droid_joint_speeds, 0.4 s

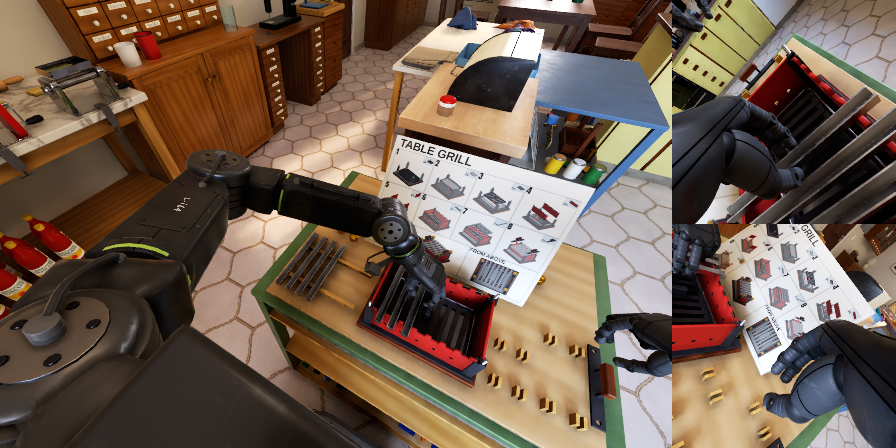R joints 109 86 -121 130 73 -37 14, 434 -261 214, 9 6 -99, 81 58 11, 18, tips 13 24 104, 20 55 106, 6 55 106, -8 34 55, -18 33 49. L joints 73 37 -96 104 90 -42 -32, 439 12 107, 4 -3 -100, 2 100 -3, 17, tips 12 -25 104, 20 -55 106, 5 -55 106, -9 -35 47, -18 -35 43. Torso joints 734. Base. Head 29 49. Camera 121 36 642, 57 33 -75, 49 -87 0

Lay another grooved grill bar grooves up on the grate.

[0.00, 0.00, 0.00, 0.00, 0.00, 0.00, 0.00, 0.78, 0.000, 0.000, 0.000, 0.000, 0.000, 0.000, 0.000, 0.000, 0.000, 0.000, 0.000, 0.000, 0.000, 0.000, 0.000, 0.04, 0.01, 0.02, 0.04, 0.01, -0.03, 0.03, 0.69, 0.000, 0.008, 0.001, 0.000, 0.000, 0.000, 0.000, 0.000, 0.000, 0.000, 0.000, 0.000, 0.000, 0.000, 0.000, 0.000, 0.000, 0.000, 0.000, 0.00, 0.00]
